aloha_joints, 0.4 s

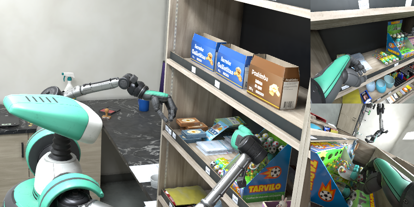R joints 92 51 -45 73 125 -70 -117, 601 -222 172, 86 43 -27, -44 90 2, 16, tips 15 26 124, 16 69 125, 6 44 72, -10 41 64, -22 39 59. L joints -8 109 43 112 118 -46 38, 472 196 124, 20 -56 -81, -95 10 -30, 5, tips 15 -37 125, 21 -57 125, 4 -57 125, -13 -57 122, -28 -60 109. Torso joints 295. Base. Camera -201 -1465 745, 33 89 -30, 94 -33 5
[-0.141, 1.905, 0.753, 1.962, 2.055, -0.804, 0.658, 0.05, 0.015, -0.037, 0.125, 0.021, -0.057, 0.125, 0.004, -0.057, 0.125, -0.013, -0.057, 0.122, -0.028, -0.060, 0.109, 1.608, 0.895, -0.779, 1.278, 2.188, -1.215, -2.040, 0.16, 0.015, 0.026, 0.124, 0.016, 0.069, 0.125, 0.006, 0.044, 0.072, -0.010, 0.041, 0.064, -0.022, 0.039, 0.059, 0.295, 0.000, 0.000, 0.000]

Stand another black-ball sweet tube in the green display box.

[-0.140, 1.905, 0.753, 1.963, 2.055, -0.804, 0.659, 0.06, 0.015, -0.037, 0.124, 0.021, -0.057, 0.125, 0.004, -0.057, 0.125, -0.013, -0.057, 0.122, -0.028, -0.059, 0.109, 1.606, 0.909, -0.772, 1.294, 2.192, -1.219, -2.030, 0.16, 0.015, 0.026, 0.124, 0.016, 0.068, 0.125, 0.006, 0.044, 0.074, -0.010, 0.040, 0.066, -0.021, 0.039, 0.059, 0.295, 0.000, 0.000, 0.000]
